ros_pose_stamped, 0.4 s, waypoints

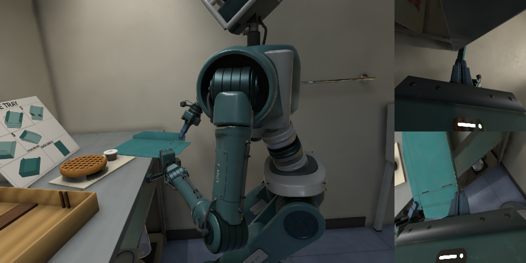R 395 -264 832, 49 28 -83, -2 -94 -33, 1. L 401 -55 801, 65 -76 1, 0 1 100, 1. Base. Camera -39 760 1147, 31 -91 -26, -95 -31 -6
right_pose: {position: {x: 0.3946, y: -0.2639, z: 0.8320}, orientation: {x: -0.954, y: 0.052, z: -0.247, w: 0.159}}
right_gripper: {position: 0.0008}
left_pose: {position: {x: 0.4005, y: -0.0554, z: 0.8011}, orientation: {x: 0.660, y: 0.244, z: 0.245, w: 0.667}}
left_gripper: {position: 0.0010}
base: {forward: 0.0000, left: 0.0000, turn_left: 0.000}

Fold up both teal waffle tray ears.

right_pose: {position: {x: 0.3962, y: -0.2502, z: 0.8342}, orientation: {x: -0.960, y: 0.139, z: -0.236, w: 0.062}}
right_gripper: {position: 0.0004}
left_pose: {position: {x: 0.4011, y: -0.0563, z: 0.8014}, orientation: {x: 0.660, y: 0.244, z: 0.245, w: 0.667}}
left_gripper: {position: 0.0000}
base: {forward: 0.0001, left: 0.0000, turn_left: 0.000}
